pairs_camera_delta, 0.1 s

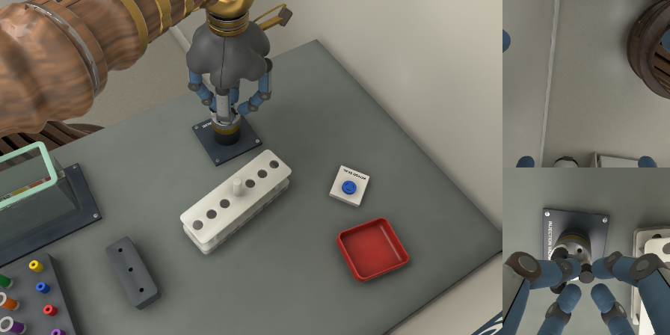R -37 -113 715, -2 50 86, -14 85 -50, 23, tips 0 -21 179, 21 0 179, 0 21 179, -21 0 179. L -177 -543 982, -2 51 86, -6 86 -51, 195, tips 0 110 179, 110 0 179, 0 -110 179, -110 0 179. Base. Camera 688, 2 -50 -86

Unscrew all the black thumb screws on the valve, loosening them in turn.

R: position x=+0 y=+3 z=+5 rotation rx=+0.0 ry=+0.1 rz=+0.1 grip=+1 thumb thumb_x=+0 thumb_y=+0 thumb_z=+0 index index_x=+0 index_y=+0 index_z=-1 middle middle_x=+0 middle_y=+0 middle_z=+1 ring ring_x=+0 ring_y=+0 ring_z=+0 | L: position x=+0 y=+0 z=+0 rotation rx=+0.0 ry=+0.0 rz=+0.0
